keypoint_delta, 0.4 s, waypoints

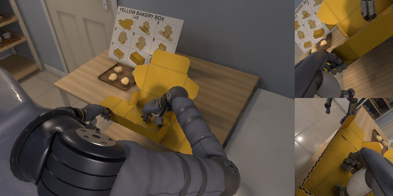R -8 702 641, 5 99 10, -84 -1 54, 40, tips 15 19 124, 21 74 125, 4 75 126, -13 75 122, -28 77 110. L -223 709 651, 13 97 20, -52 24 -82, 48, tips 15 -15 124, 21 -79 125, 4 -78 125, -12 -79 121, -27 -82 110. Base. Camera 1500, -3 66 75, 100 5 0

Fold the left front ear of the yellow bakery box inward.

R503515500507499493496501500t501495501i500505501m500500500r500500500l500500500 L550482535504499476510505484t500500500i500500500m500500500r500500500l500499500
